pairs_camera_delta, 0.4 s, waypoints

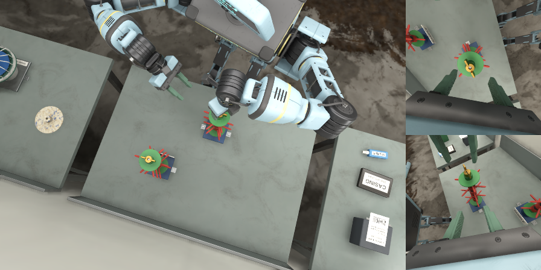R -67 -158 916, 60 51 62, -53 83 -18, 46. L 74 -85 878, 0 21 98, 81 -57 12, 71. Camera 1960, 0 -20 -98

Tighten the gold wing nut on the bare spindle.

R: position x=+0 y=+0 z=+0 | L: position x=+58 y=-13 z=-18
